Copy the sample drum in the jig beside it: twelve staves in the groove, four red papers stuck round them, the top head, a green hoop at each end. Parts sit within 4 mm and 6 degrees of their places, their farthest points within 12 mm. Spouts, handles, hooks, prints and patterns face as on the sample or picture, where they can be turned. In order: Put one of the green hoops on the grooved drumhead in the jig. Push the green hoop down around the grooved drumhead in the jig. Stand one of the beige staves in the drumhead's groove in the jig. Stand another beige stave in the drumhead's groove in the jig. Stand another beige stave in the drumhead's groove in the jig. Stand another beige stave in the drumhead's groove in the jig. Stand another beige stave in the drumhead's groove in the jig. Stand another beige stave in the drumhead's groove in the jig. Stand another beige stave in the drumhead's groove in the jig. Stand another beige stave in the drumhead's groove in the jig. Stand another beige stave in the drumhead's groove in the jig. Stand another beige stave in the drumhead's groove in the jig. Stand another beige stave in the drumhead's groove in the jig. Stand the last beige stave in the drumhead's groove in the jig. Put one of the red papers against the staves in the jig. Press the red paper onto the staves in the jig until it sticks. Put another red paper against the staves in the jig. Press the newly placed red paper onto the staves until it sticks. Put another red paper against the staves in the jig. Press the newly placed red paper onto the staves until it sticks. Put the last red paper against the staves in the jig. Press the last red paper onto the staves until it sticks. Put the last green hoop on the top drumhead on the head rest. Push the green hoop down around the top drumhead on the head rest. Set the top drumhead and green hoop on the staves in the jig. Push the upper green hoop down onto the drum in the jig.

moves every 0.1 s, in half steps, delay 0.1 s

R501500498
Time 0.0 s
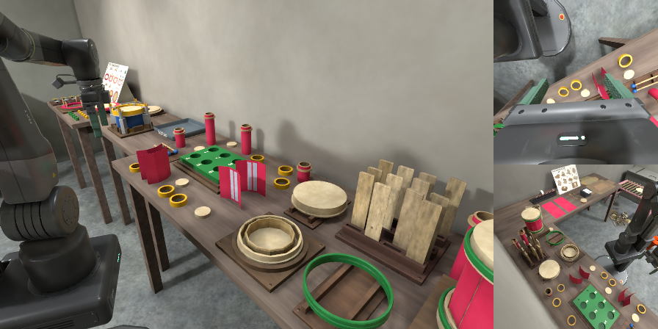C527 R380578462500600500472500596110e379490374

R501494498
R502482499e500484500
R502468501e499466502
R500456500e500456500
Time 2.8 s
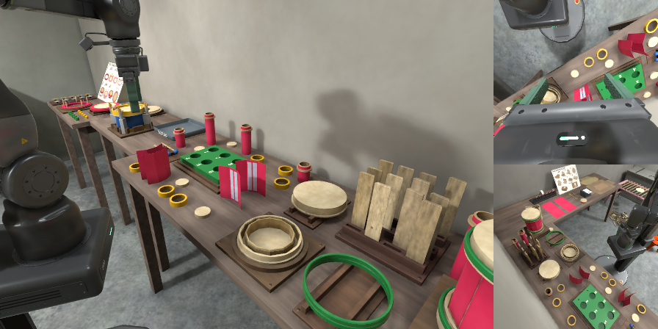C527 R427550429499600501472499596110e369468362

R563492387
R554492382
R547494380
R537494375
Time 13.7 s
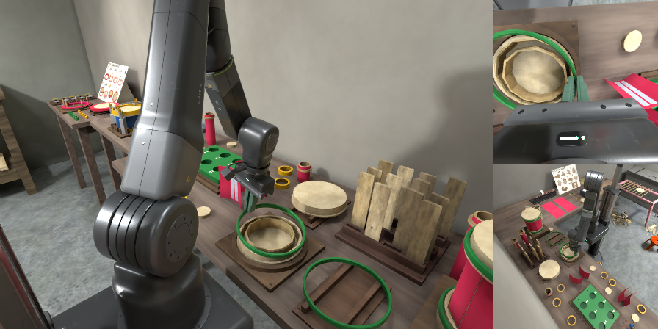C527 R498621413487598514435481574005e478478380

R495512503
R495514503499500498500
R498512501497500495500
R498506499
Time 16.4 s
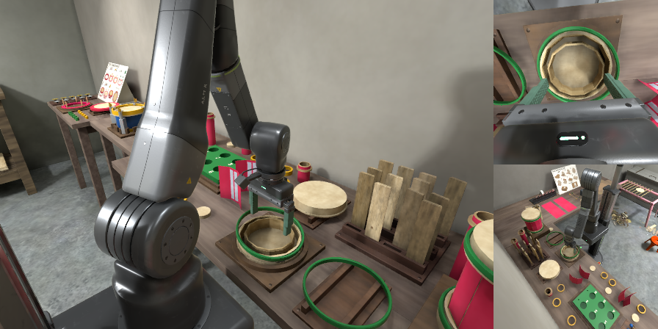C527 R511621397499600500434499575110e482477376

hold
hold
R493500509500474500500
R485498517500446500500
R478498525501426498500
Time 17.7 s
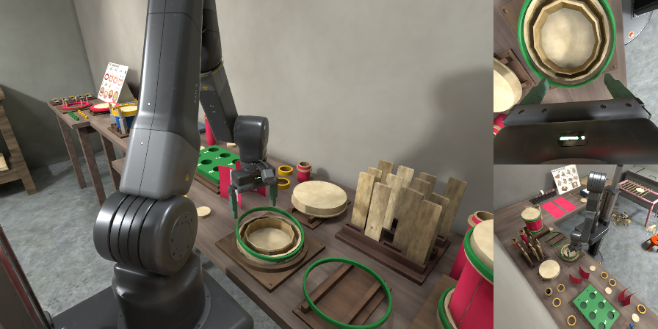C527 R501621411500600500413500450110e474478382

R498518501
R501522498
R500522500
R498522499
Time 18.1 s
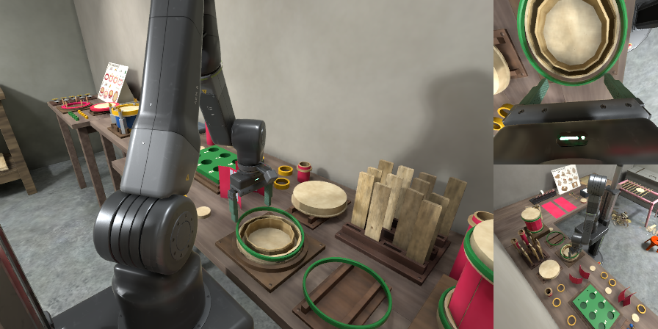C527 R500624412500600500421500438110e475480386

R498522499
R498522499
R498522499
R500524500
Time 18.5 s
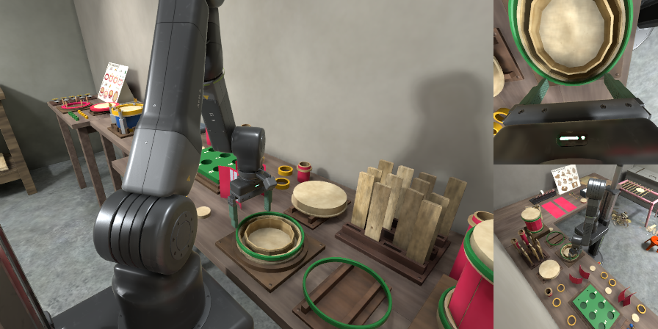C527 R499629413500600500421500438110e476484391

R501524498
R501516498
hold
hold
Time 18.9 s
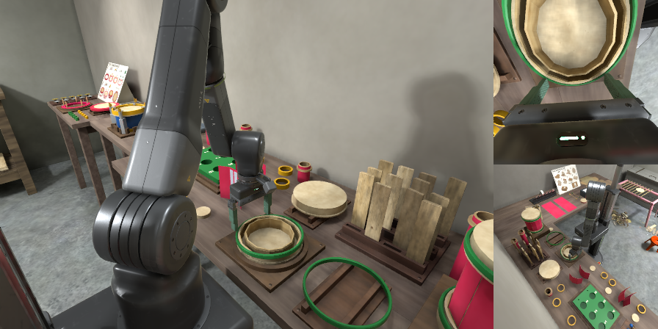C527 R499632413501600500421500438110e476485393

R500514500
R498506499
R498496501
R498482501
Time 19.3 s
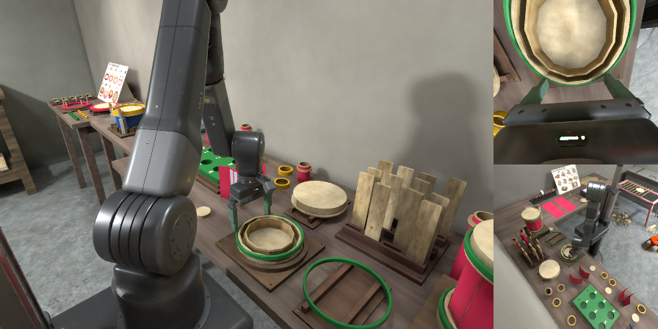C527 R499632413501600499421500438110e476485393

R501470496
R517470476
R533474457
R544476442
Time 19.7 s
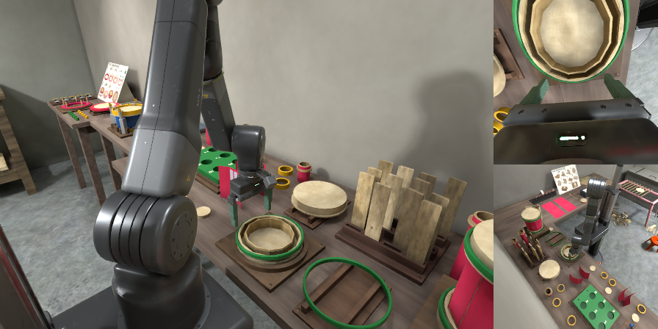C527 R500627411500600500421500438110e476482388

R547476438
R538480448
R527486464
R514492481
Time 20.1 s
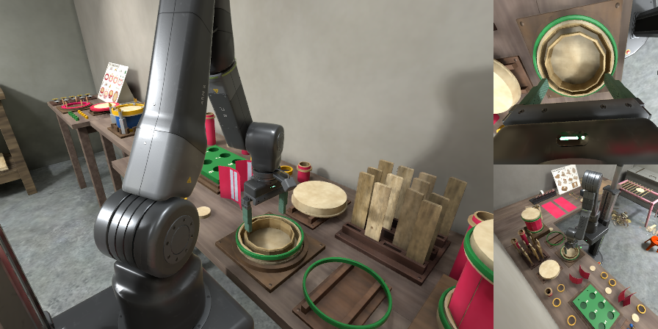C527 R510622400500600500421500438110e481478378

hold
hold
hold
R496504484500518500500
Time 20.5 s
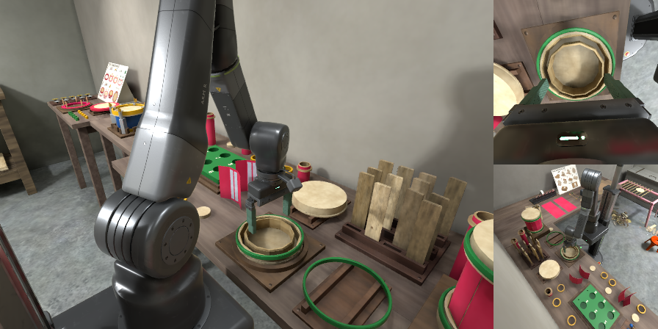C527 R512621397500600500421500438110e482477376

R494508469500538500500
R490510456500556500500
R488512449500570500500
R487514444500574500500
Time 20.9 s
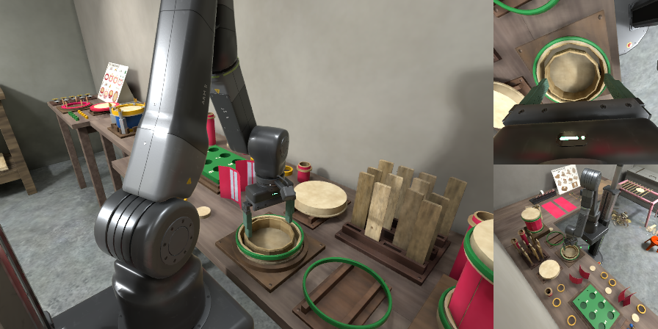C527 R510623392500600500408500460110e483477376

R488514447500570500500
R489512457500558500500
R492510469500542500500
R497514482500522500500
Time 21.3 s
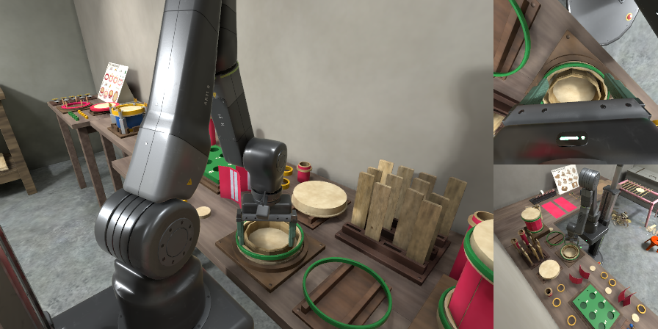C527 R508626381500600500401500510110e485478375

R498520493500508500500
R499522498
R499522498
R499524498
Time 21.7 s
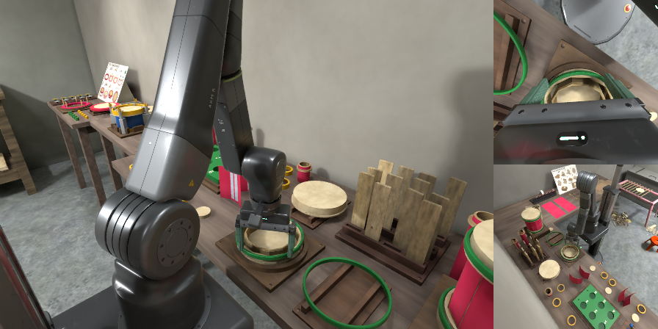C527 R507630379500600500402500521110e488480379

R499524498
R499516498
hold
hold
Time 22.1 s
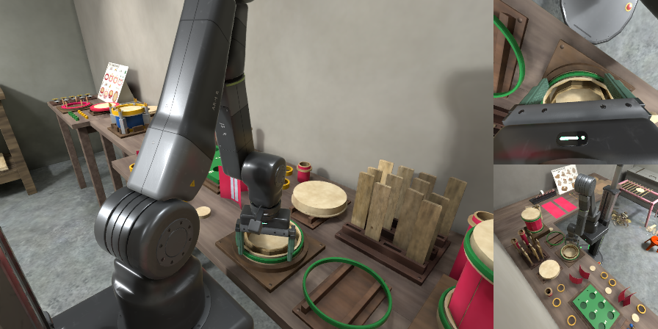C527 R507632379500600501402500521110e490482382

R499506498
R499496496
R499480496
R499468502
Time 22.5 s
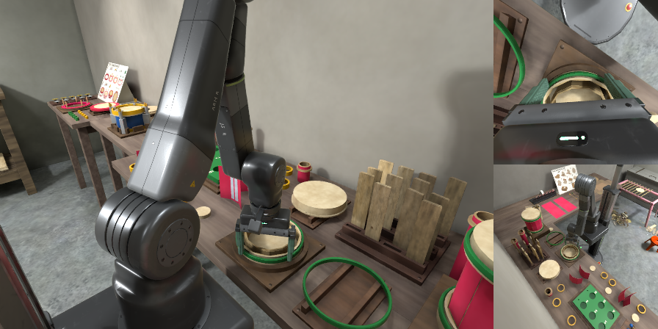C527 R507632378500600500402500521110e490482382

R504468524
R511476549
R514478566
R515476571
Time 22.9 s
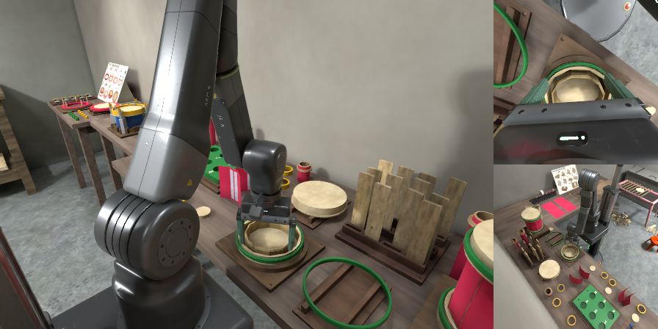C527 R508626384500600500402500521110e485478376

R512478560
R509486540
R505492520
hold
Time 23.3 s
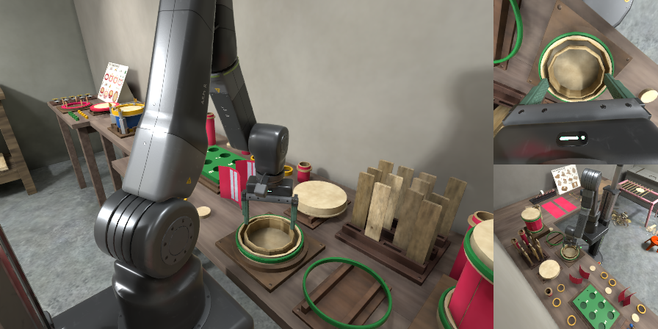C527 R511621396500600500402500521110e482477376

hold
R499500498
R501502498500504500500
R513504504500520500500
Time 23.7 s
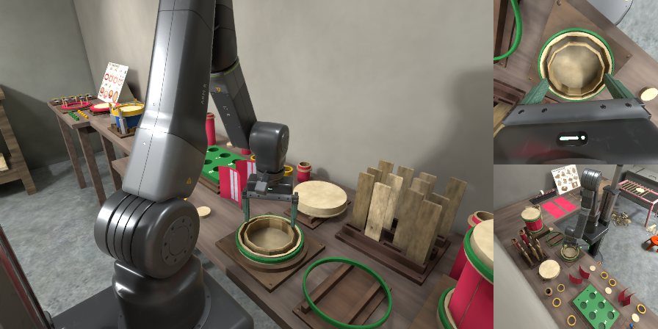C527 R511621397500600500402500521110e482477376

R528508510500542500500
R539514515502564501500
R548518520502578501500
R552518521500582500500
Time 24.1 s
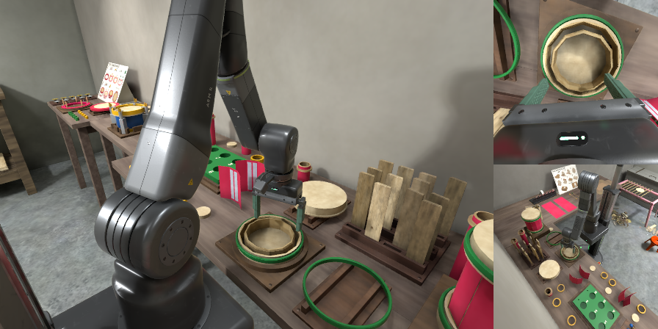C527 R518624400500600500416500555110e486479379

R551518519500580500500
R542514514500566500500
R528512510500548500500
R515518506501526498500
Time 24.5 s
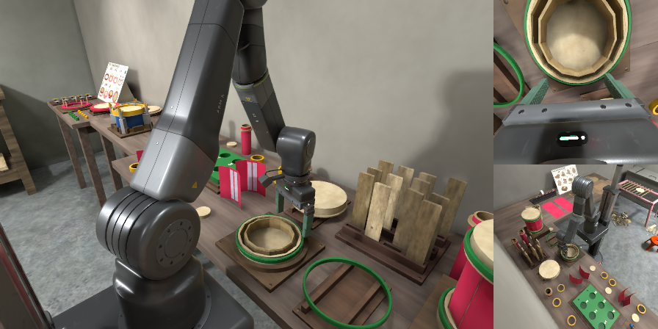C527 R528627404499600500457500590110e494484383

R504524501
R499522498
R499516498
R498514499500500500500
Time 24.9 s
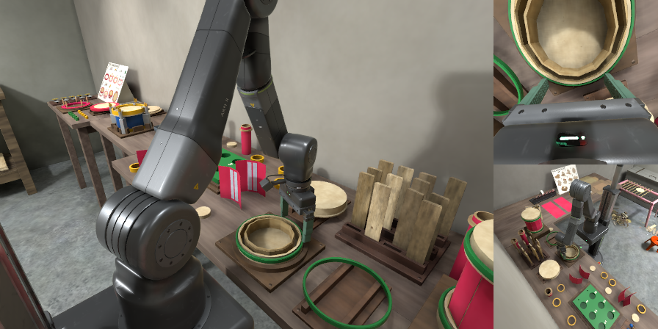C527 R529632405500600500463500593110e497488387

R498516499
hold
hold
R499506498
R501496498
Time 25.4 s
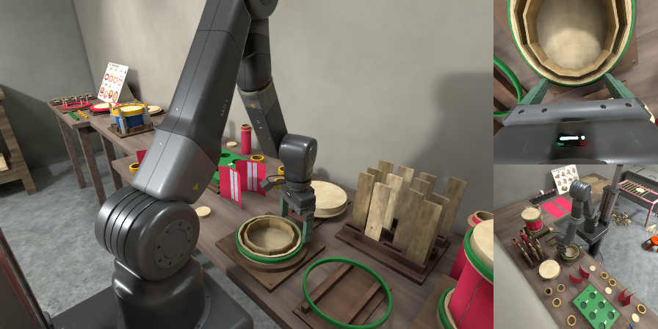C527 R529632405500600500463500593110e497488388

R501482498
R495468496
R472466488
R450474479
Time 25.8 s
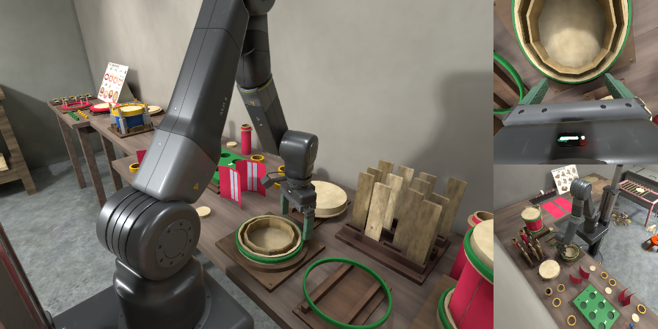C527 R529629405500600500463500593110e495486385

R435476473
R429476472
R440478477
R457484482
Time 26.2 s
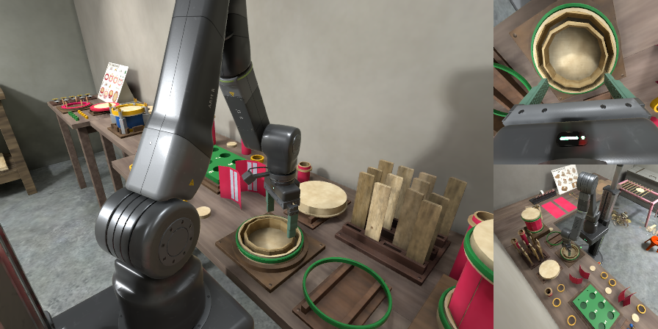C527 R517623400500600500463500593110e486479379

R478492490
hold
hold
hold
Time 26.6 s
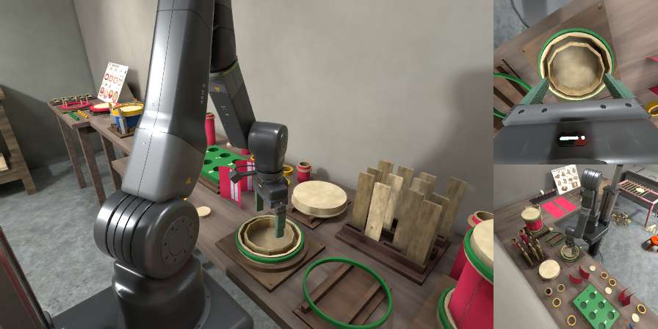C527 R511621397500600500463500593110e481477376

R521478498500498500500
R547454495500494500500
R569432492500490500500
R581418492500490500500
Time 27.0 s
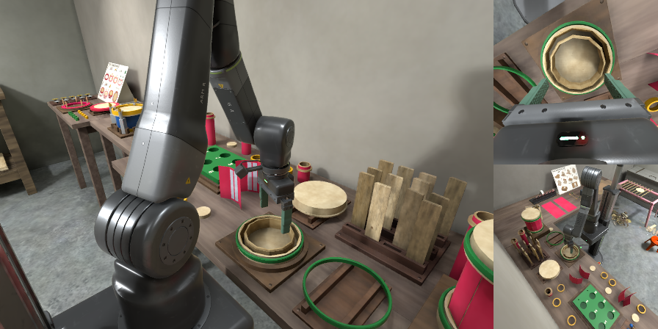C527 R516616397500600500461500592110e482475372

R588412492500488500500
R588412492500488500500
R587412494500488500500
R587412494498488499500
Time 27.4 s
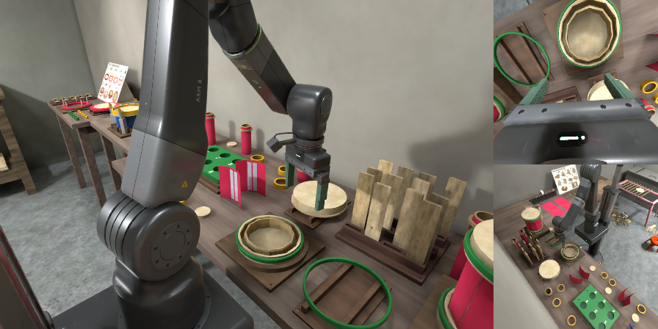C527 R534598396499600501453499589110e482472360

R588412492499488498500
R588412492501490498500
R587412494500490500500
R587412494498488499500
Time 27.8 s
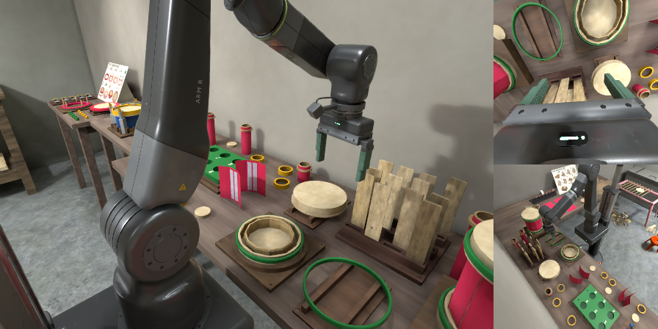C527 R554579394500600501446499584110e485471356

R587412494498488499500
R587414494500490500500
R583416492500490500500
R577422493500490500500
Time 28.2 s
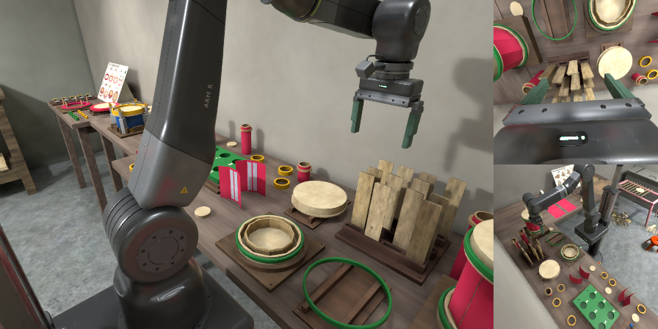C527 R573559393499600500439499579110e492474357

R560438494501492498500
R542456497501494498500
R519476499
hold
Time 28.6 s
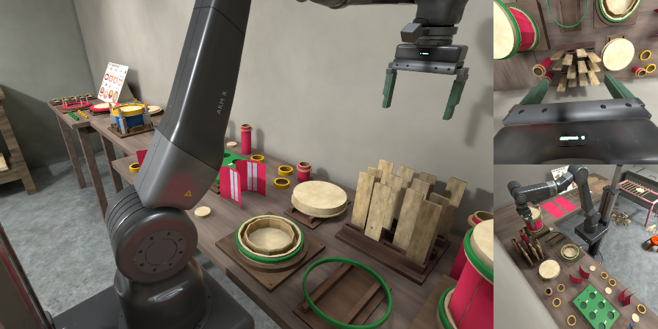C527 R587546392500600500434499575110e501477359

hold
R498500499
hold
R495510505500510500460
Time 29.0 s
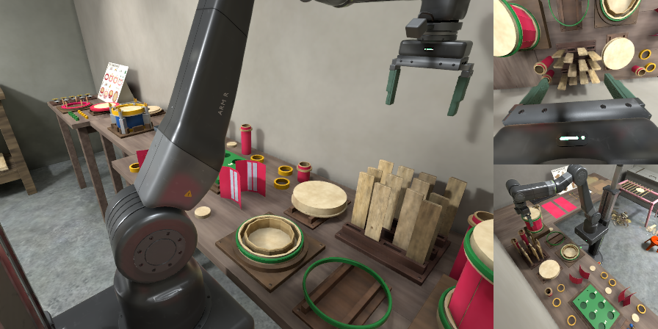C527 R588545392500600500434500575110e501478359

R490528514500530500460
R483550522500552500460
R480566528500570500460
R476576533500580500460
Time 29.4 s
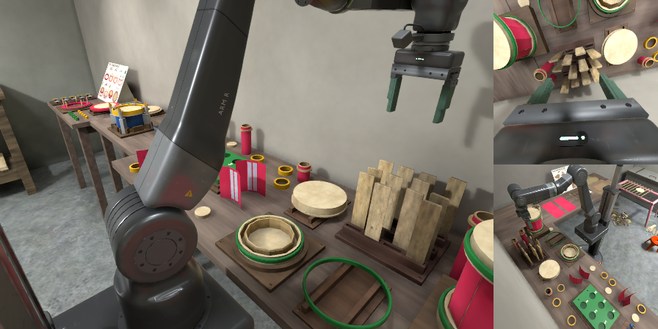C527 R586551395500600500451500587080e501478360

R476578535500582500460
R476578533500584500460
R476578533501584498470
R478576533501582498500
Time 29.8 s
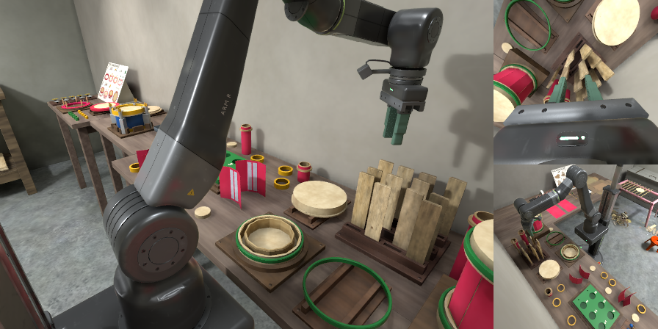C527 R582568402499600500511500599028e502480365

R478574533500578500500
R482562528500568500500
R486546521500552500500
R491528510501532498500
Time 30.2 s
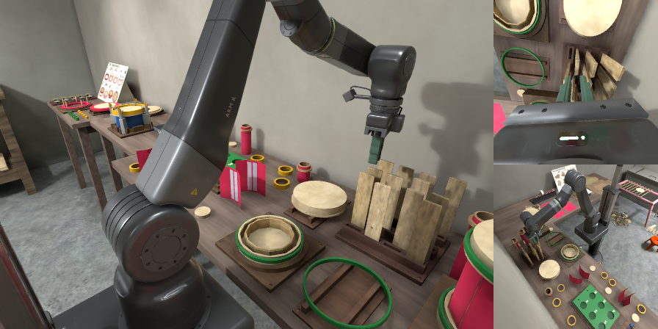C527 R577584409500600499563501578017e504483371

R495512503501514498500
hold
hold
hold
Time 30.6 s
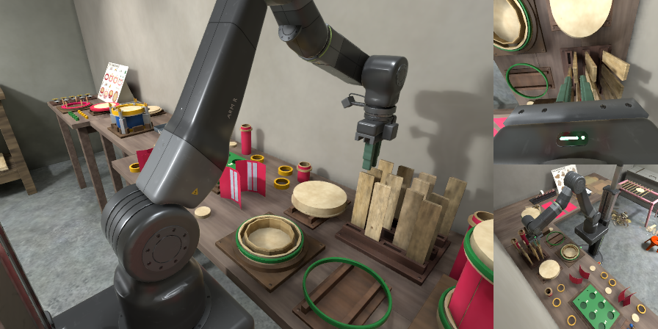C527 R576588411500600499574500568017e505484372

hold
R496496499
hold
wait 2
R498522499502498501500
